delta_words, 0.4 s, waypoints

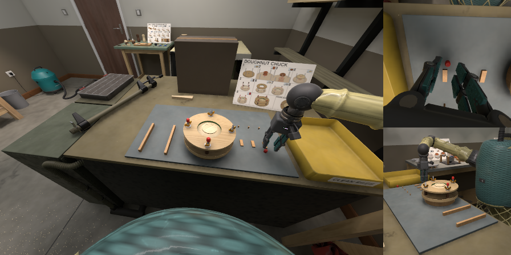R 352 439 363, -1 100 1, -92 -1 39, 33. Camera 516, 0 69 73, 100 0 0

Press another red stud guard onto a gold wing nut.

R left 3 down 35 close 6
